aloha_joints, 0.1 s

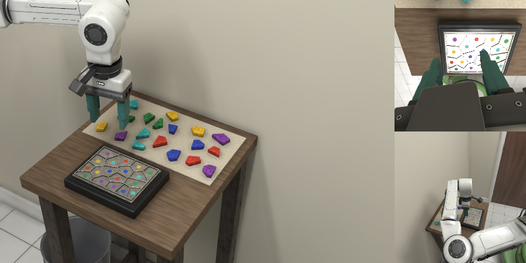R joints -21 90 85 117 -92 -95 -84, 627 -223 143, 0 1 -100, -22 -98 -1, 58. Torso joints 394. Base. Camera -245 -476 836, 78 5 -63, 10 -99 4
[-0.369, 1.569, 1.478, 2.049, -1.611, -1.660, -1.465, 0.62, 0.394, 0.000, 0.000, 0.000]

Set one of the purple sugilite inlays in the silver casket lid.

[-0.394, 1.518, 1.549, 1.934, -1.528, -1.615, -1.365, 0.39, 0.397, 0.000, 0.000, 0.000]
